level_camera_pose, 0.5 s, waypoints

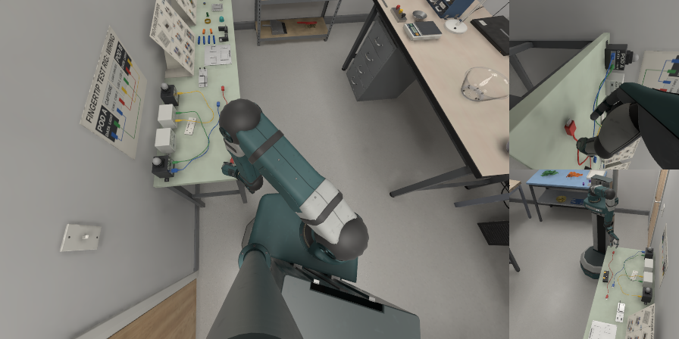R -114 838 357, 1 68 73, -100 0 1, 22, tips 15 21 124, 15 73 126, 7 43 74. Base. Camera 894, 0 93 36, 100 0 0
R471709339501568573400500501022t500500500i500500500m500500500 B500500500

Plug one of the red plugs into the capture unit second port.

R469721348504568573400500505016t500503500i500497500m500500501
